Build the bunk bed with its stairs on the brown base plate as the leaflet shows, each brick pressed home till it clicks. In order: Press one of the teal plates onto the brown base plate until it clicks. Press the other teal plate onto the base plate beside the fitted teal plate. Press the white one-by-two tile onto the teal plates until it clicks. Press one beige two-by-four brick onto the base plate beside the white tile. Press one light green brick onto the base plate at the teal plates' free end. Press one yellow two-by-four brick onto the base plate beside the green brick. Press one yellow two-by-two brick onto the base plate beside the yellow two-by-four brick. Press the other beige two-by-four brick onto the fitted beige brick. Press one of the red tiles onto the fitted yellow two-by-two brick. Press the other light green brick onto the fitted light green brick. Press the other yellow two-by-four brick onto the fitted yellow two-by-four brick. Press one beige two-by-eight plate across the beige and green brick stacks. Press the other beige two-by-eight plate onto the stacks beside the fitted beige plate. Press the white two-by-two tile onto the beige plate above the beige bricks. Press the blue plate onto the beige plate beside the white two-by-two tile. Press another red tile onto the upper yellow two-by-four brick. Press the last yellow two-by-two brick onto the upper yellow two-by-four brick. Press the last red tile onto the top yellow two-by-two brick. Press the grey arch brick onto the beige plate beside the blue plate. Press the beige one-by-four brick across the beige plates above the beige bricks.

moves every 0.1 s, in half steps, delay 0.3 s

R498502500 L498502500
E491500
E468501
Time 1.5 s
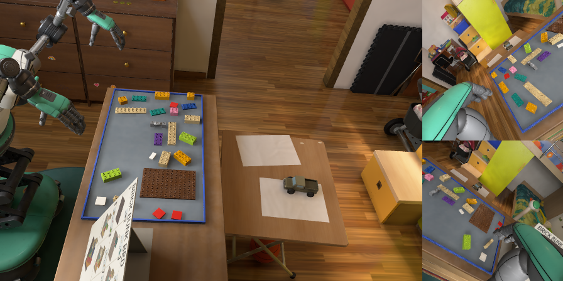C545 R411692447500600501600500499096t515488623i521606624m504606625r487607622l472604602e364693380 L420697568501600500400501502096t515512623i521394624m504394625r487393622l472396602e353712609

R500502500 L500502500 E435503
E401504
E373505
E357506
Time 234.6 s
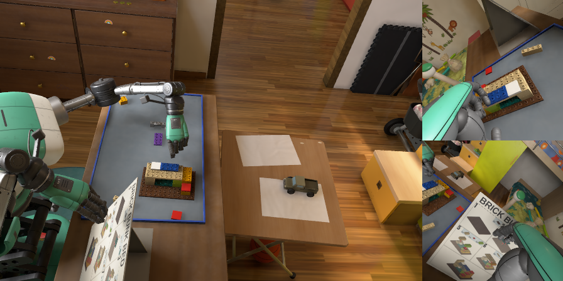C545 R441696377500600501600500503096t515488623i521606624m504606625r487607622l472604602e400702310 L493738473500600500477500597027t516482606i516424608m507456574r491460566l479461559e423727530

L493512599502460501500
L492512598500462500500
L492514598500462500500
L491514600501460498500
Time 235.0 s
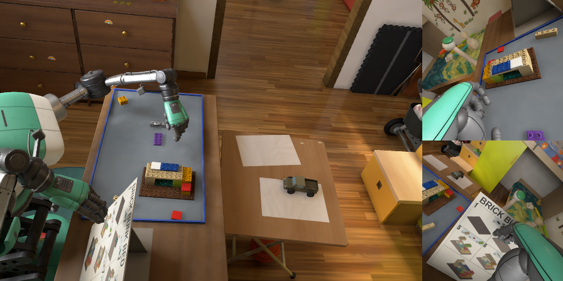C545 R441696377500600501600500503096t515488623i521606624m504606625r487607622l472604602e401702310 L492739494500600500450500587027t516482606i516424608m507456574r491460566l479461559e411728541

L492516601503460499500
L491516600502460501500e457496516
L492518598500460500500e461492514
L492520598500460500500
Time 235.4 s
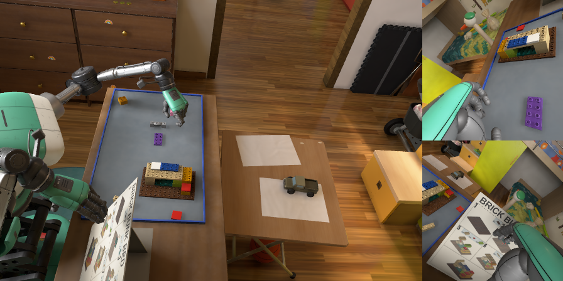C545 R441696377500600501600499503096t515488623i521606624m504606625r487607622l472604602e401702310 L492741514500600499428501569027t516482606i516424608m507456574r491460566l479461559e401729547

L492524598500460500500
L492528598502460501500
L492532589503466499500
L494534571501472498500
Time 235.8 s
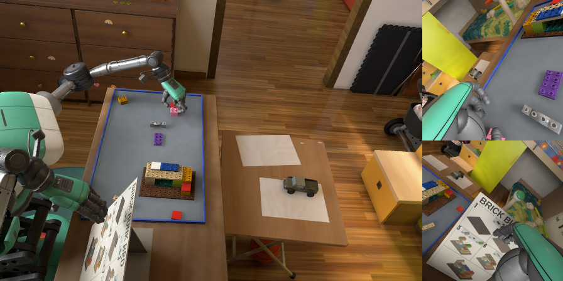C545 R441696377501600501600499503096t515488623i521606624m504606625r487607622l472604602e400702310 L491745535500600499411500546027t516482606i516424608m507456574r491460566l479461559e392728551

L495532546500480500500
L498526522
L500520507
L500514500
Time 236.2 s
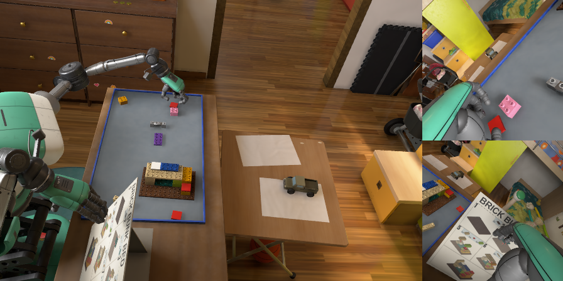C545 R441696377500600501600500503096t515488623i521606624m504606625r487607622l472604602e400702310 L490750552500600500403500525027t516482606i516424608m507456574r491460566l479461559e388729552

hold
hold
hold
L502514501501498498500
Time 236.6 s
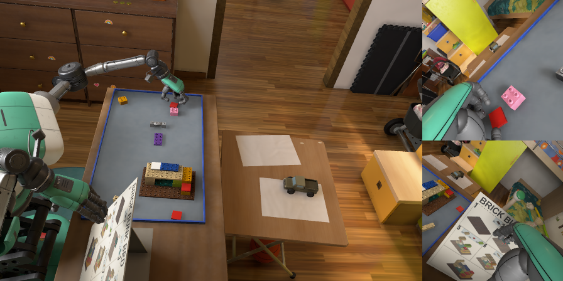C545 R441696377500600501600500503096t515488623i521606624m504606625r487607622l472604602e400702310 L490755557500600500402500518027t516482606i516424608m507456574r491460566l479461559e387730552

L503526502
L502528501
L500522500
hold
hold
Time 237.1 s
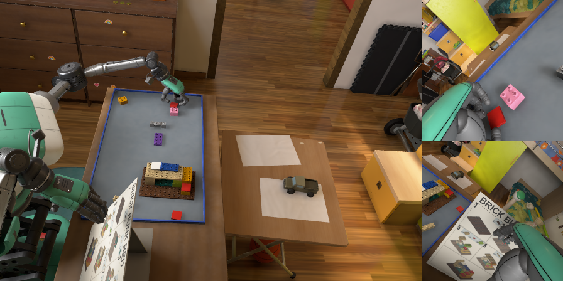C545 R441696377500600501600500503096t515488623i521606624m504606625r487607622l472604602e400702310 L491757557501600500402501517027t516482606i516424608m507456574r491460566l479461559e386730553

hold
L500502500i500501501
L500498500t500497500i500503501
Lt500495500i500505501
Li501505500
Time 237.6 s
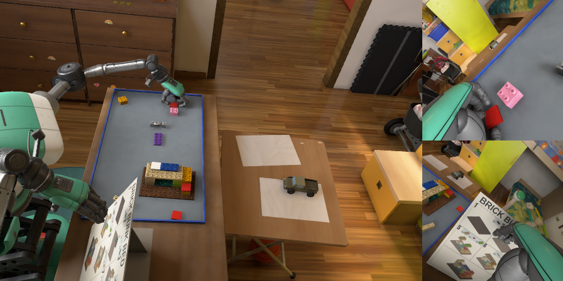C545 R441696376500600501600499503096t515488623i521606624m504606625r487607622l472604602e400702310 L491759557501600500402501517027t516482606i516424607m507456574r491460566l479461559e386731553

Lt501497500i501505500
L498500499i501505500
Li500505500
Lt500497500i500505500
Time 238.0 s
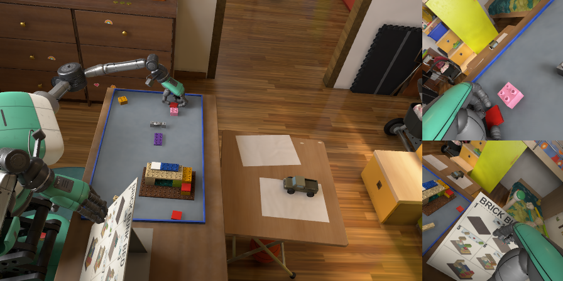C545 R441696377500600501600500503096t515488623i521606624m504606625r487607622l472604602e400702310 L491759557501600500402501517022t516479606i517428608m507456574r491460566l479461559e386731553

Lt500496500i500501500
Lt500498499i501503498
Lt500497498i501504497m500500497r500500498l500500498
Lt500496498i501506498r500500497
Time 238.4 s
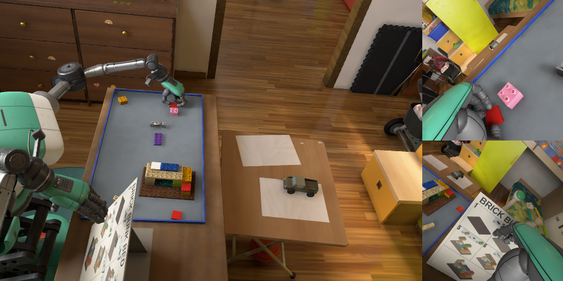C545 R441696377500600501600500503096t515488623i521606624m504606625r487607622l472604602e400702310 L491759557501600500402501517017t517477607i517433608m507456574r491460566l479461559e386731553

Lm500500497l501500497
Lt500495498i501508498m500500497r500500497
Li501508497m500500497r500500497l501499498
hold
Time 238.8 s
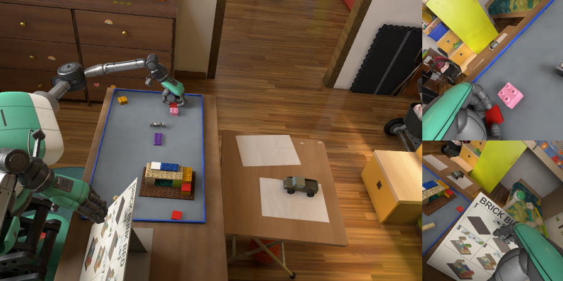C545 R441696377500600501600500503096t515488623i521606624m504606625r487607622l472604602e400702310 L491758557501600500402501517016t517475607i518433608m507456572r491460564l479461558e386731553

L500500500t500493497i501509496m500500497r499500497l500500498
L499494502
L500484500t500492497i502511496m500500497r500499498l500500498
L500478500
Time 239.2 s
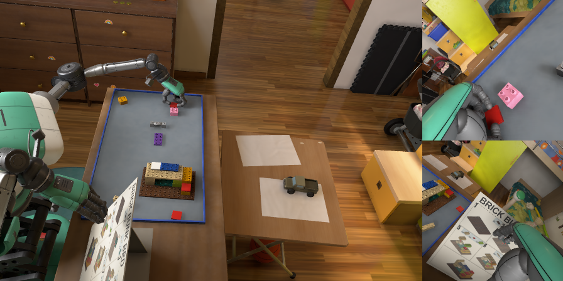C545 R441696376500600501600500503096t515488623i521606624m504606625r487607622l472604602e400702310 L491758557501600500402501517015t517475607i517433608m507456568r491460561l479460555e386731553

L500484500i502511495m500500497r500499498l500499498
hold
hold
Lm500499499r500499499l500499499
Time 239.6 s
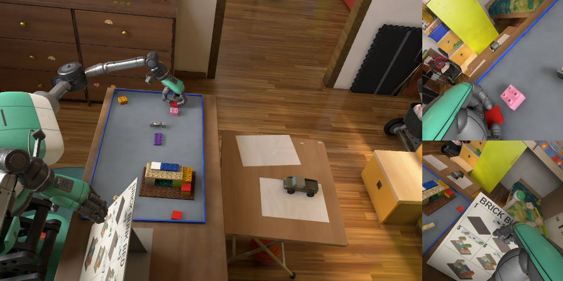C545 R441696377500600501600500503096t515488623i521606624m504606625r487607622l472604602e400702310 L491755557501600500402501517015t517475607i517433609m507456565r490459559l479460553e386730552

L500500500
L500486500
L500470496500502500500r499499499
L503458476500508500500
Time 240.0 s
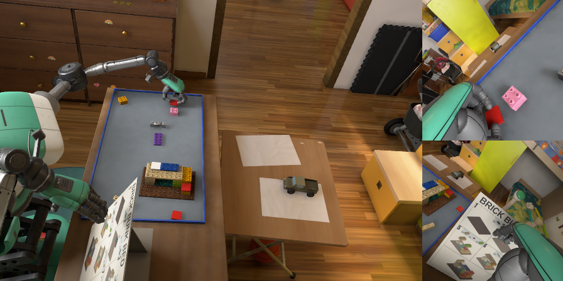C545 R441696377500600501600500503096t515488623i521606624m504606625r487607622l472604602e400702310 L491755557501600500402501517016t517475607i517433609m507455563r490458557l478459551e387730552

L510456452502518501500
L517462426502528501500e534486490
L520470407500534500500
L520478398499536502500
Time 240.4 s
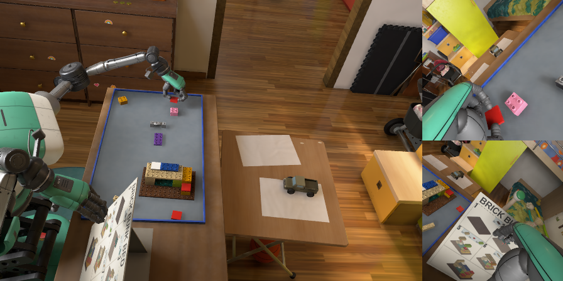C545 R441696377500600501600499503096t515488623i521606624m504606625r487607622l472604602e400702310 L491748554501600500402501521016t517475607i517434609m507455562r490458556l478458551e389729552

L522482394499538502500
L522486394500538500500
L521490396498538499500
L521492396497538501500e552488473
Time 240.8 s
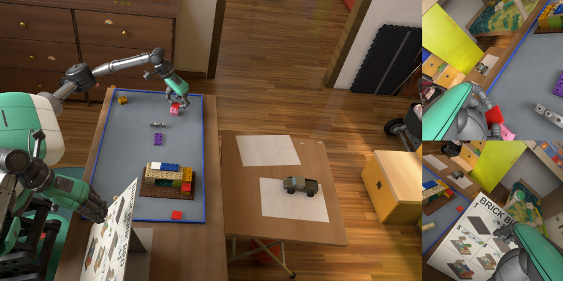C545 R441696377500600501600500503096t515488623i521606624m504606625r487607622l472604602e401702310 L495741534500600501410500544016t517475607i517434609m507455562r490458556l478458551e396728549

L523494397499538502500
L523494397500538500500
L521498396500538500500
L521500396500538500500
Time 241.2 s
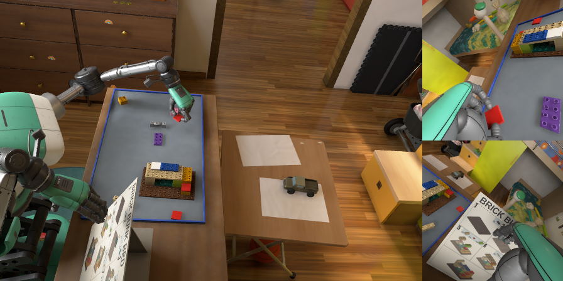C545 R441696377500600500600500503096t515488623i521606624m504606625r487607622l472604602e401702310 L498739513500600500426499567016t517475607i517434609m507455562r490458556l478458551e406727544

L523500397498538499500
L521500396498538499500
L521502396500538500500e560482433
L521502396500538500500e557478427
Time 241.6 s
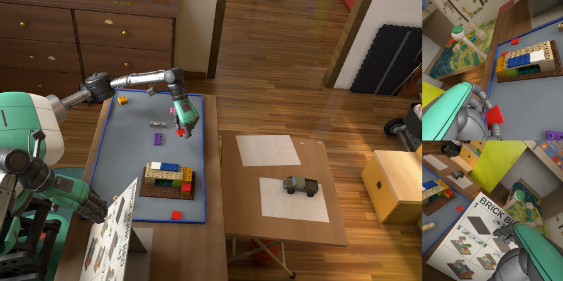C545 R441696377500600500600500503096t515488623i521606624m504606625r487607622l472604602e401702310 L502738491500600501447499585016t517475607i517434609m507455562r490458556l478458551e418726535

L523504397500538500500e556478417
L522506399500538500500
L522508403500536500500
L517510419500528500500
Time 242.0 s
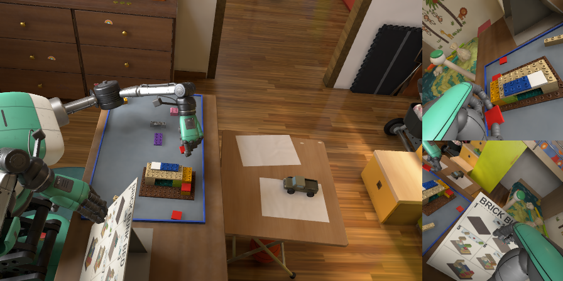C545 R441696377500600500600500503096t515488623i521606624m504606625r487607622l472604602e401702310 L506738469500600501472499596016t517475607i517434609m507455562r490458556l478458551e429724521

L511514439500522500500
L505518468
L502518489
L499514502
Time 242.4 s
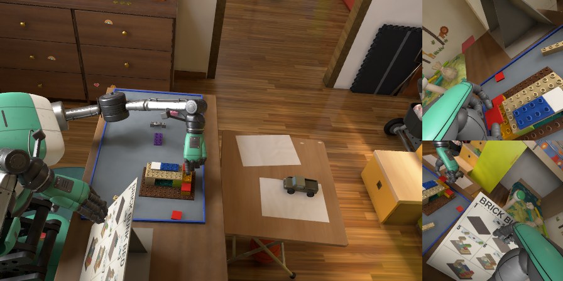C545 R441696376500600501600500503096t515488623i521606624m504606625r487607622l472604602e401702310 L509740450499600502495498600016t517475607i517434609m507455562r490458556l478458551e438721502

L499508502
hold
hold
hold
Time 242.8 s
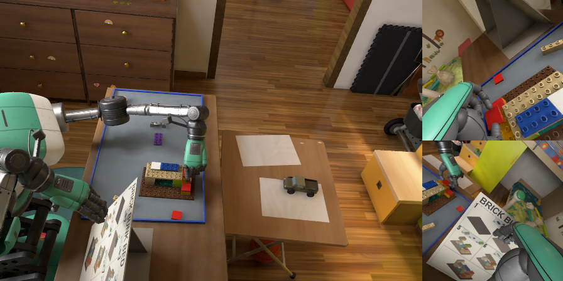C545 R441696377500600501600500503096t515488623i521606624m504606625r487607622l472604602e401702310 L509742447499600502498498600016t517475607i517434609m507455562r490458556l478458551e439722497

hold
L498512499500502500500
L498520499499502502500
L497520501
L497512501
L496508500
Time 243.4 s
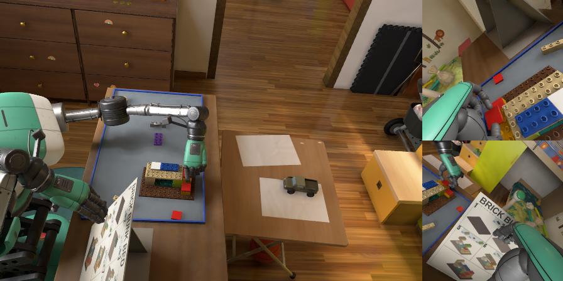C545 R441696377500600501600500503096t515488623i521606624m504606625r487607622l472604602e401702310 L509743447499600501499499600016t517475607i517434609m507455562r490458556l478458551e439723498

L496508500
hold
L497506501
L499506502
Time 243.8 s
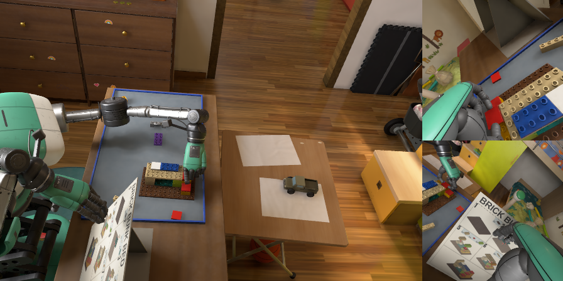C545 R441696377500600501600500503096t515488623i521606624m504606625r487607622l472604602e401702310 L509746447499600501499499600016t517475607i517434609m507455562r490458556l478458551e439724499

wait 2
Lt499493497i501508497
L500504500t500498499i501503499
Lt500501500i500499500
Lt500502500
L500496500t499503500i499498500
L499490502t500496498i501504498m499502512r500502510l501503508
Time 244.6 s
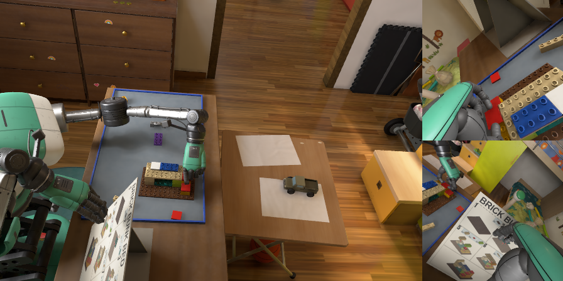C545 R441696377500600501600500503096t515488623i521606624m504606625r487607622l472604602e401702310 L509746447499600501499499600016t518475607i517433608m507455562r490458556l478458551e439725499

L499490502t500493498i501506498m500502510r500502509l501502507
Lt500493498i501506498m500500506r500501505l501501504
Lt500500501i500501501m500499503r500500503l500500503
Lt500499501i500503501
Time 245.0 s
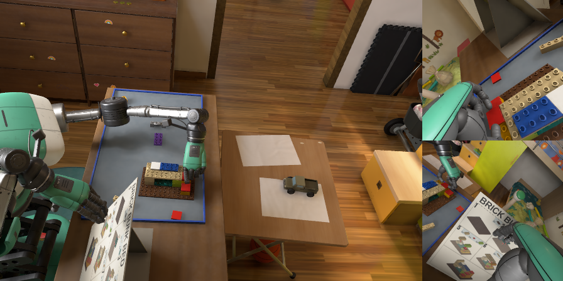C545 R441696377500600501600500503096t515488623i521606624m504606625r487607622l472604602e401702310 L509745447499600501499499600014t517475606i518434607m506457569r490459561l479461555e439724499

Lt500499501i500504501
Lt500496500i500505500
Lt500495500i500505500
Li500505500
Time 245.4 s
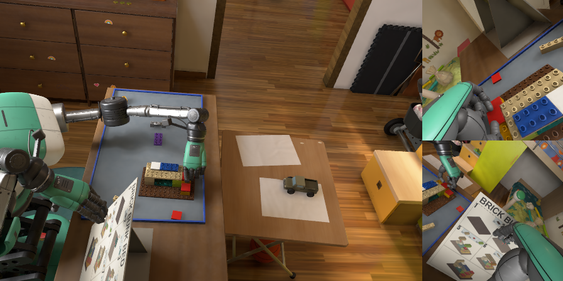C545 R441696377500600501600500503096t515488623i521606624m504606625r487607622l472604602e401702310 L509745447498600501499499600009t517472606i518438608m506456573r490460566l478461559e439724498

Lt500497500i500505500
Lt500497500i501505500
Lt500497500
Lt500497500
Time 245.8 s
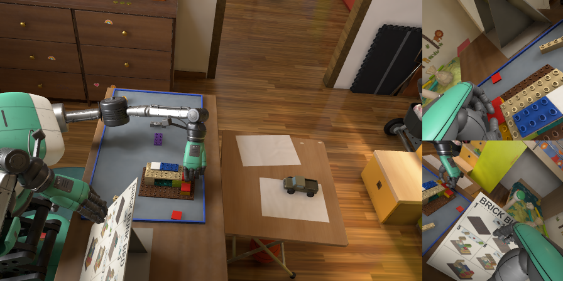C545 R441696377500600501600500503096t515488623i521606624m504606625r487607622l472604602e401702310 L509745447499600501499499600000t517466607i519445608m506456574r490460566l478461560e439724498

Lt500496500
Lt500496500
L500508500498502499500t500495500
L500514500498506496500t501496497i501505497r500500499l501500499
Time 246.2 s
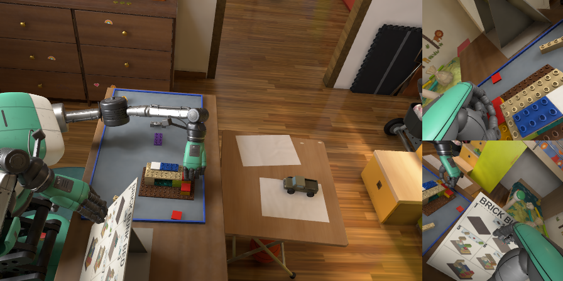C545 R441696377500600501600500503096t515488623i521606624m504606625r487607622l472604602e401702310 L509745447499600501499499600000t517463607i519449608m506456574r490460566l478461560e439724498

L499520502t500498498i500503498m500500497r500500497l501500497
L498526503t501496497i501506497
L500532504t502489494i502511494m500500497r500500497l500500497
L502534504t503483489i503516489m500500497r500500497l500500498
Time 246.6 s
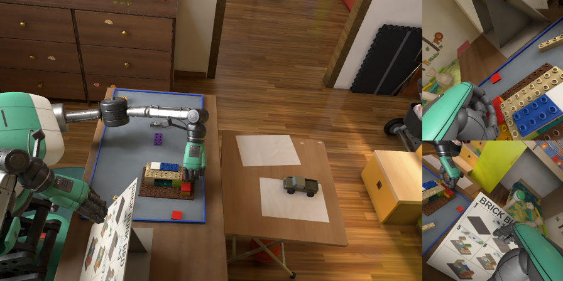C545 R441696376501600501600499503096t515488623i521606624m504606625r487607622l472604602e401702310 L509746447500600500502500600000t517460606i520449607m506456574r490460566l479461559e439725499

Lm500500497l501499498
L502528504t503483490i503515490r500500498l501500498
L502512504t503489494i502509494m500501500r500499500l501500500e499490502
L503494502t501501501i499497500m500501503r500500502l500500502
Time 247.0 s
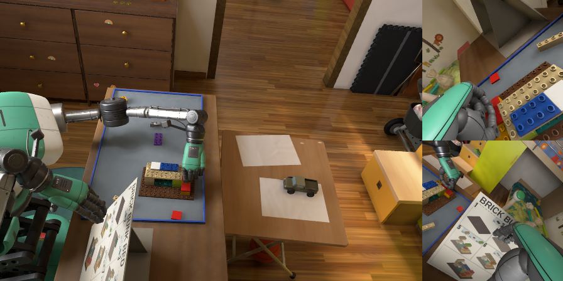C545 R440696376501600501600499503096t515488623i521606624m504606625r487607622l472604602e400702310 L509747447501600499502501600000t517460605i520450606m506456570r490460562l479461556e439726500

L503482502t501509503i498488502m500500505r500500504l500500504
L500472500t500511503i498487502m500500505r500499503
L496480500i499491501m500500502r500500502
Lt500503499m500500501r500500502l500500501
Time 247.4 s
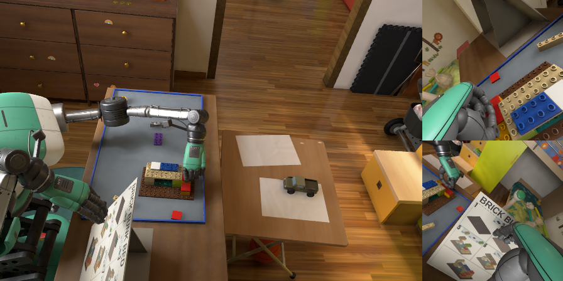C545 R441697377500600501600500503096t515488623i521606624m504606625r487607622l472604602e401702310 L509746447500600500502500600000t517460605i519448606m506457571r490460562l479460556e439725499

hold
Lt500500499
L500500500l500500501
L500492500
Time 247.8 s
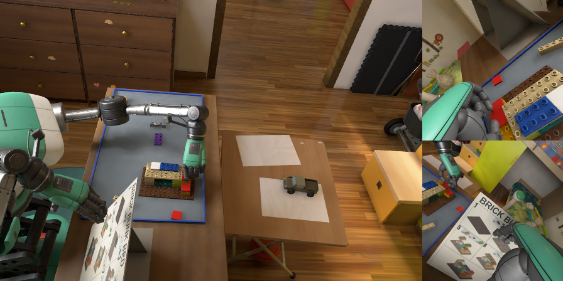C545 R440696377501600501600499503096t515488623i521606624m504606625r487607622l472604602e401702310 L509742447500600500502500600008t517470607i518437608m506457574r490460565l479461559e439722498

L500486500
L498482499
L497480501
hold
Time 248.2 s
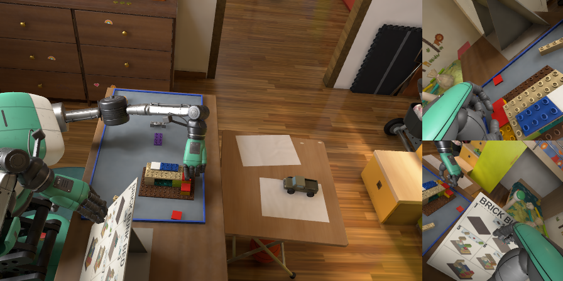C545 R441696377500600501600500503096t515488623i521606624m504606625r487607622l472604602e401702310 L509742447500600500502500600008t517470606i518436607m506457574r490459566l478461560e439722497

L500496500
hold
hold
Li500500501
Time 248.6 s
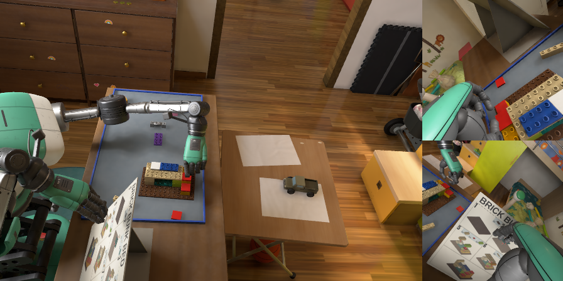C545 R441696376500600501600499503096t515488623i521606624m504606625r487607622l472604602e401702310 L509738448500600500502500600008t517470606i518436607m506457574r490459566l478461560e439719496

Lt500503504i499497505m500500504
Lt500514514i499484515m499495523
Lt501529518i502468517m498472544
Lt501535511i505466509m497448543
L497502501t499527503i505477501m500449526
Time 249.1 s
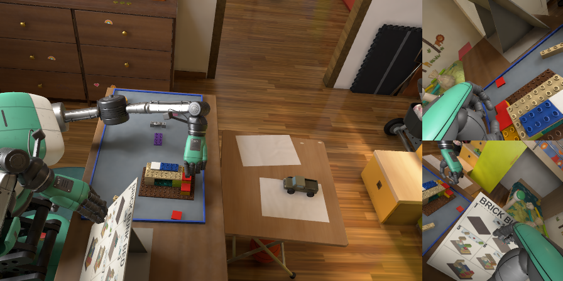C545 R441696377500600501600500503096t515488623i521606624m504606625r487607622l472604602e401702310 L509738447500600500502500600011t517472609i517434612m507457577r490459566l478461560e439719495

Lt497514498i505490498m503467506
Lt497506499m503483500
hold
Li500499500m500496500
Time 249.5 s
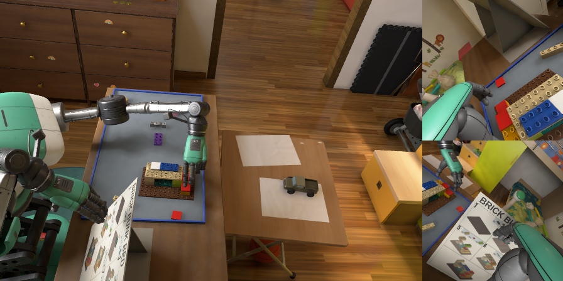C545 R441696376500600501600500503096t515488623i521606624m504606625r487607622l472604602e401702310 L509738447500600500502500600093t517509624i522396625m504405626r490459566l478461560e439719495

hold
L494500506t500491501i500510501m500505499
L484496518500498500500t500485502i500512502m500510500
L469492540500494500500t500484501i500512500m500512500
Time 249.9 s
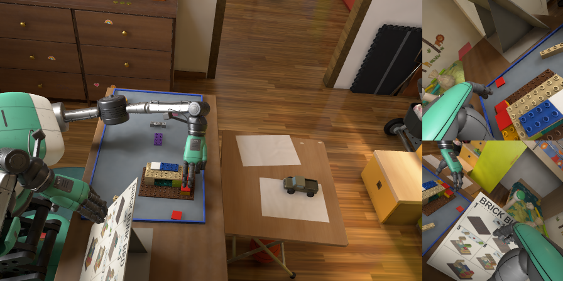C545 R441696377500600501600500503096t515488623i521606624m504606625r487607622l472604602e401702310 L509738447500600500502500600096t515512623i524394624m507394626r490459566l478461560e439719496

L452492562500490500500t500487500i500511500m500512500
L439496580500488500500t500489500i500511500m500512500e451520606
L431500589500488500500t500488500i500512500m500512500e441516607
L428500592499486502500t500494500i500511500m500512500e432516599
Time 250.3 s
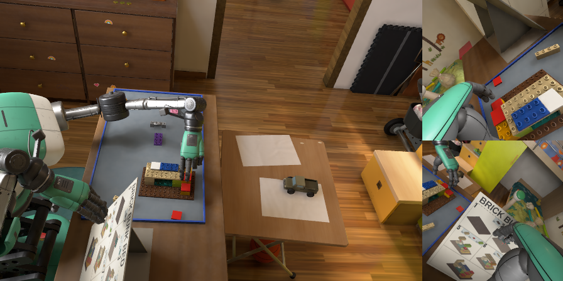C545 R441696376500600501600500503096t515488623i521606624m504606625r487607622l472604602e401702310 L505736453500600500499500600075t515496625i524408626m506405625r490459566l478461560e437721502

L427502593499486502500t500497500i500505500m500505500e430516588
L427502593499486502500t500498500i500503500m500505500e423512580
L427506593499488502500t500501500m500501500e422512570
L429504593501488503500t500494499i500505499m500504499r500500499l501500499e419508560
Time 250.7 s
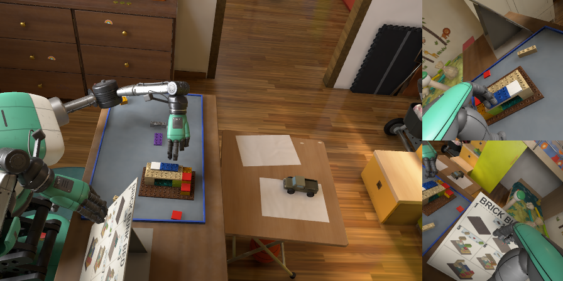C545 R441696377500600501600500503096t515488623i521606624m504606625r487607622l472604602e401702310 L492736472501600500489500599048t515485625i524422626m506420625r490459566l478461560e427726525

L429506593501486503500t500499500i500501500m500502500r500501500l501500500e416502554
L429506593499486502500t500495500i500502500m500503500e410502548
L429508593499486502500t500501500i500498500m500500501e407498541
L429506593500488500500
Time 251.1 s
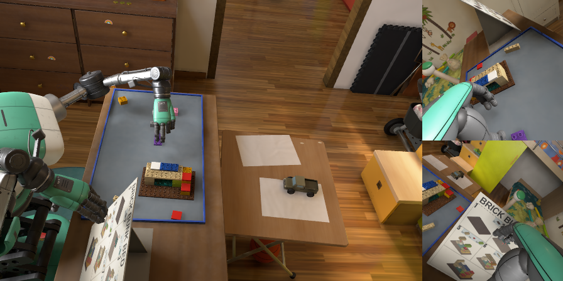C545 R441696377500600501600500503096t515488623i521606624m504606625r487607622l472604602e400702310 L479736492501600500480500598042t515482624i524426625m506424625r490460566l479461559e411729541

L429508593502488501500m500499500r500499500
L430508591501486503500
L429510590501486503500
L429510590499488502500
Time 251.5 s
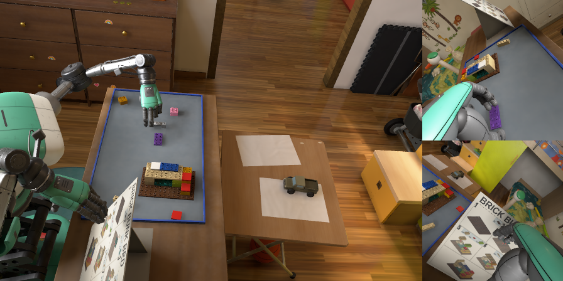C545 R441696377500600501600500503096t515488623i521606624m504606625r487607622l472604602e401702310 L465738512501600500471501596043t515482624i524424625m506424626r490460566l479461560e391729551

L430512591500488500500
L430514591500486500500
L430518591502486501500
L438520582501488503500
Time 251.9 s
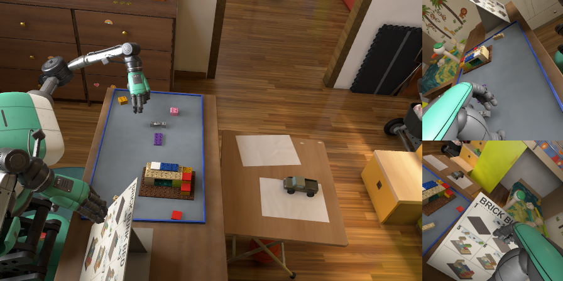C545 R441696377500600501600500503096t515488623i521606624m504606625r487607622l472604602e401702310 L451739531501600499462501592043t515483624i524424625m506424625r490460566l479461560e371727555

L450522566499492502500
L466522545500494500500e475502494
L481522524
L492518509
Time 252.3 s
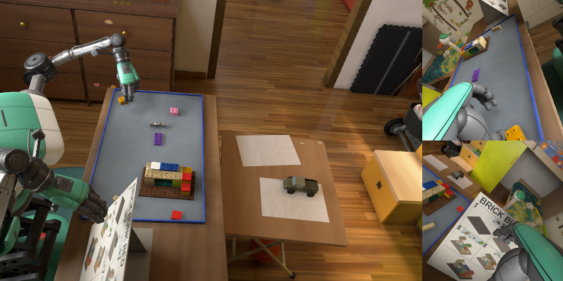C545 R440696377500600501600500503096t515488623i521606624m504606625r487607622l472604602e401702310 L439743550500600499453501588043t515483624i524424625m506424625r490460566l479461560e356724554

L499512502
L500508500
hold
hold
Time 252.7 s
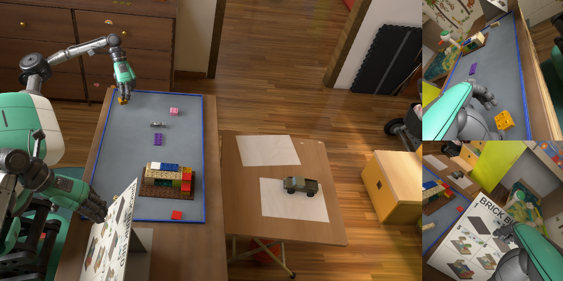C545 R441696377500600501600500503096t515488623i521606624m504606625r487607622l472604602e401702310 L435746555500600500451501587043t515483624i524424625m506424625r490460566l479461560e351724553

hold
L500514500
L501526498500498500500
L499532497
L498530499
